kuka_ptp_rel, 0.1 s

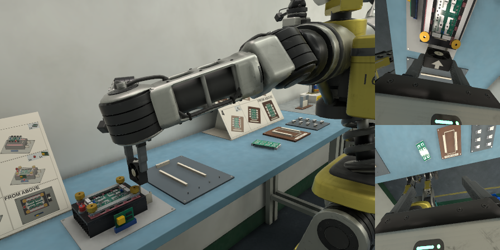R joints -6 120 33 123 -51 93 -136, 298 -286 362, 0 0 -100, 0 -100 0, 110. L joints 55 70 -59 105 79 -91 -59, 408 361 116, 0 -1 -100, 100 -2 0, 59. Torso joints 432. Base. Camera -232 709 428, 73 -62 -28, -66 -75 -7

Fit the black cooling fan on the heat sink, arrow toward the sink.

L: PTP_REL {A1 -0.18, A2 -0.21, A3 -0.13, A4 -0.13, A5 -0.23, A6 0.23, A7 0.07}
L: GRIP(48.0)
